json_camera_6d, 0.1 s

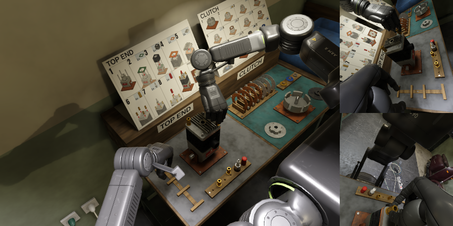R 171 21 932, 10 68 72, 35 66 -67, 0, tips 14 36 124, 16 58 126, 6 44 68, -10 40 61, -21 40 55. L -11 177 797, 10 69 72, -37 70 -61, 13, tips 15 -27 124, 15 -67 126, 7 -43 74, -10 -40 66, -21 -39 60. Base. Camera 1787, -10 -69 -72
{"right": {"position": [0.171, 0.021, 0.932], "rotation": [0.932, -0.320, 0.169, 0.347, 0.658, -0.669], "gripper": 0.000, "thumb": [0.014, 0.036, 0.124], "index": [0.016, 0.058, 0.126], "middle": [0.006, 0.044, 0.068], "ring": [-0.010, 0.040, 0.061], "little": [-0.021, 0.040, 0.055]}, "left": {"position": [-0.011, 0.177, 0.797], "rotation": [0.924, 0.202, -0.326, -0.369, 0.699, -0.613], "gripper": 0.013, "thumb": [0.015, -0.027, 0.124], "index": [0.015, -0.067, 0.126], "middle": [0.007, -0.043, 0.074], "ring": [-0.010, -0.040, 0.066], "little": [-0.021, -0.039, 0.060]}, "base": [0.000, 0.000, 0.000]}

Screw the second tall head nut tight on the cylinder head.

{"right": {"position": [0.170, 0.020, 0.933], "rotation": [0.979, 0.061, -0.197, -0.178, 0.733, -0.657], "gripper": 0.000, "thumb": [0.019, 0.052, 0.118], "index": [0.020, 0.037, 0.118], "middle": [0.006, 0.044, 0.066], "ring": [-0.010, 0.041, 0.058], "little": [-0.021, 0.040, 0.053]}, "left": {"position": [-0.012, 0.177, 0.797], "rotation": [0.924, 0.202, -0.325, -0.368, 0.699, -0.613], "gripper": 0.013, "thumb": [0.015, -0.028, 0.124], "index": [0.015, -0.066, 0.126], "middle": [0.007, -0.043, 0.075], "ring": [-0.010, -0.040, 0.066], "little": [-0.021, -0.039, 0.060]}, "base": [0.000, 0.000, 0.000]}
